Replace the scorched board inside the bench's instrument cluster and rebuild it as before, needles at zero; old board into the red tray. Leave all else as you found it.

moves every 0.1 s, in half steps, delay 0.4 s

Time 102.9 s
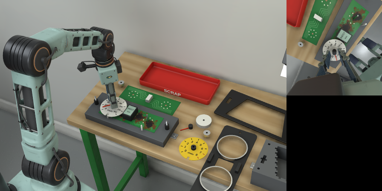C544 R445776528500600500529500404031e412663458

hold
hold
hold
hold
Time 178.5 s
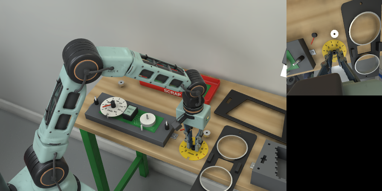C544 R515790483500600500588500452017e444673462

R500484500
R498462502
R487440508
R473428519
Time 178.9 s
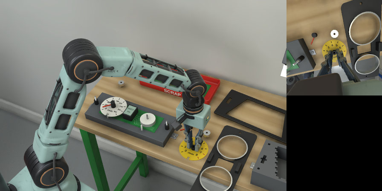C544 R515790483500600500588500452016e444673462

R456430531
R440442543
R431460550
R427470553
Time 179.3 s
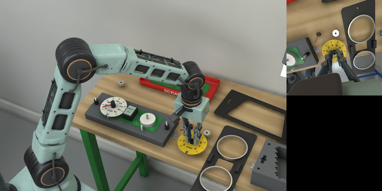C544 R514781484500600500588500452016e440671460

R424480555
R422490555
R422500555
R429508551
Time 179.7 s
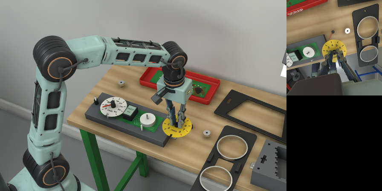C544 R498768495501600500588499452016e426665456

R446516542
R466520526
R484516512
R496510501
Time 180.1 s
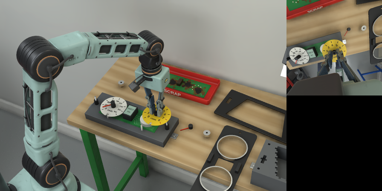C544 R483767506500600500588499452016e420664455

hold
hold
R500500500
hold
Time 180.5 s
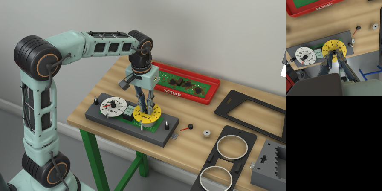C544 R477771511500600500588500452016e419663456

hold
R500504500
R498508500
R498510502
R500512502
R500522500
R500530498
